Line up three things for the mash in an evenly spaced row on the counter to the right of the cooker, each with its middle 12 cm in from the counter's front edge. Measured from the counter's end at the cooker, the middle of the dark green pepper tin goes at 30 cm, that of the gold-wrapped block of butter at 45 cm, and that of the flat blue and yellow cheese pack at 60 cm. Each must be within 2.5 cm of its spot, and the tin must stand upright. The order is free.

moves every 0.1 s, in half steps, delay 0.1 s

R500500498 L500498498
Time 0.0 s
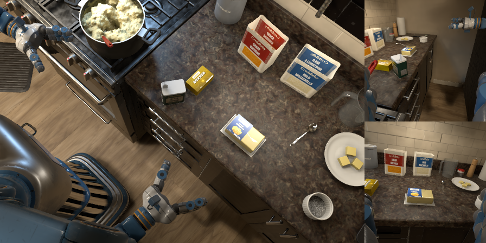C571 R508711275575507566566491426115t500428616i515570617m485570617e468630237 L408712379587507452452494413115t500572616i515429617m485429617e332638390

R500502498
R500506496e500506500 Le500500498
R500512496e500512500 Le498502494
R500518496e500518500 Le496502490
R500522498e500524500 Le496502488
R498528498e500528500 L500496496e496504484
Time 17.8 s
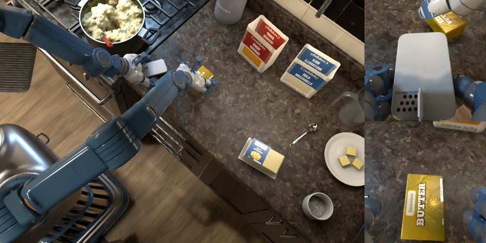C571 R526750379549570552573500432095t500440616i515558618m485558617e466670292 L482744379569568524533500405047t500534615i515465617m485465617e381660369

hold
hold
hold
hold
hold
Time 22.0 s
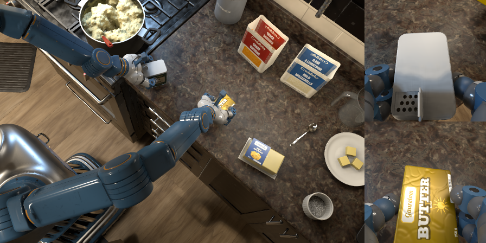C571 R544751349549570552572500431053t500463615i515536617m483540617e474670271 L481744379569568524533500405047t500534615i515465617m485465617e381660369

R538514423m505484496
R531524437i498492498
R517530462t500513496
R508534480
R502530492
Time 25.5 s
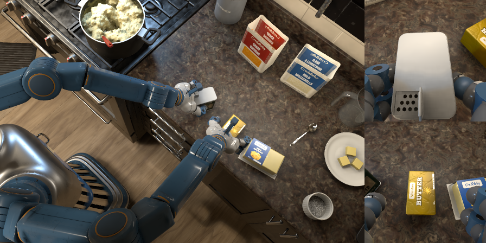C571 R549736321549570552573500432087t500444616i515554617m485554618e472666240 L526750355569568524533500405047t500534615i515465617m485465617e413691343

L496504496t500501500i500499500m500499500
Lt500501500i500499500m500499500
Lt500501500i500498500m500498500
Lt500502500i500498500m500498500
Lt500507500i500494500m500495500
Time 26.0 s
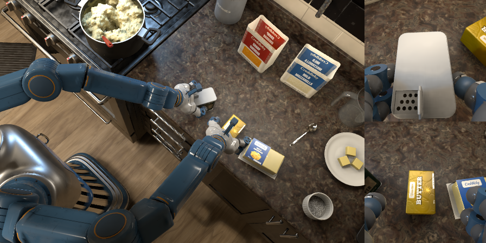C571 R548736320549570552573500432087t500444616i515554617m485554618e472666240 L525751355569568524533500405052t500537616i515462617m485462617e413692343

Lt500510500i500493500m500493500
Lt500507500i500495500m500495500
R500498498 L496498498i500498500
R502498498 L496496496t500501500m500499500
hold
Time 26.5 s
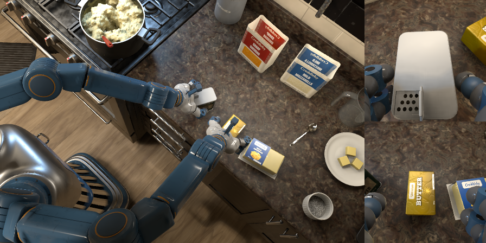C571 R549736321549570552573500432087t500444616i515554617m485554618e472666241 L525751355569568524533500405065t500545616i515457617m485457617e413692343

hold
hold
L494488498t500505500i500495500m500495500
L490474496t500506500i500494500m500494500
L484456494
L476440488
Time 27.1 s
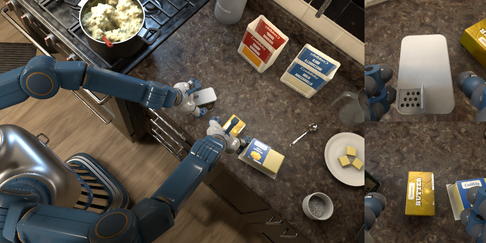C571 R549736321549570552573500432087t500444616i515554617m485554618e472667241 L525748355569568524533500405071t500548616i515454617m485454618e412689344

L462430483
L446430477
L442442477
L446458479
R500500498 L460476485
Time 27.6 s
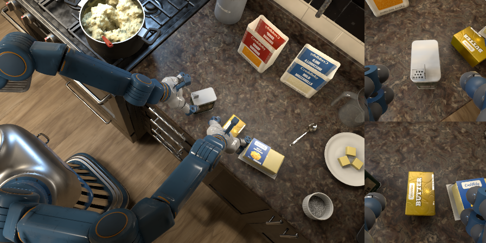C571 R549736321549570552573500432087t500444616i515554617m485554618e472667240 L513731351570568524533500405077t500551616i515451617m485451617e403667347

L476486490
L490496496
hold
hold
L500498496
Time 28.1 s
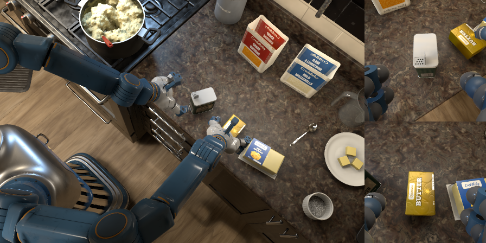C571 R549736321549570552573500432087t500444616i515554617m485554618e473667241 L507727349569568524533500405077t500551616i515451617m485451617e399661347

hold
hold
hold
hold
hold
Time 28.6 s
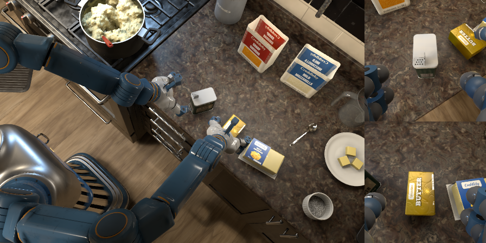C571 R549736321549570552573500432087t500444616i515554617m485554618e473667241 L507727349569568524533500405077t500551616i515451617m485451617e399661347

hold
hold
hold
hold
hold
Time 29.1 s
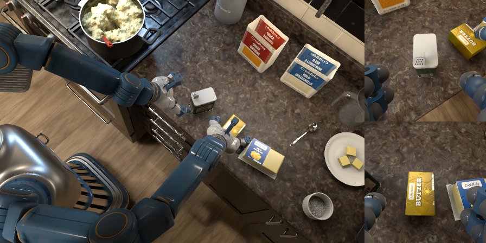C571 R549736321549570552573500432087t500444616i515554617m485554618e473667241 L507727349569568524533500405077t500551616i515451617m485451617e399661347

hold
hold
hold
hold
hold
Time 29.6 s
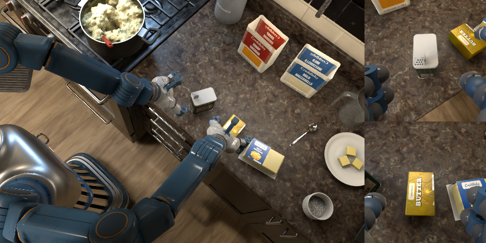C571 R549736321549570552573500432087t500444616i515554617m485554618e473667241 L507727349569568524533500405077t500551616i515451617m485451617e399661347

done
